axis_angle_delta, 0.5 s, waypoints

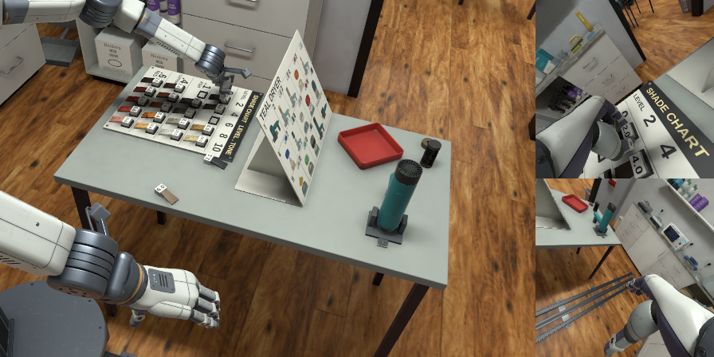R 417 -451 1087, 0 0 -100, 100 0 0, 96, tips 15 -12 123, 21 106 124, 4 106 125, -13 107 122, -28 104 102. L 699 408 828, 0 0 -100, -52 -85 0, 11, tips 15 -30 123, 15 -66 125, 6 -45 63, -10 -43 56, -22 -42 51. Base. Camera 389 -856 1827, 25 64 -72, 96 -27 9

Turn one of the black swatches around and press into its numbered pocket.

right position: 0.1 0.1 0.0; rotation: -0.71 0.69 -0.10 0.1
left position: -0.6 -0.7 2.1; rotation: -0.03 0.08 -1.00 5.0; gripper: 1.7; thumb: 0.0 0.3 0.0; index: 0.0 -0.3 0.0; middle: 0.0 0.1 0.0; ring: 0.0 0.1 0.0; little: 0.1 0.1 0.1
base: 0.0 0.0 0.0
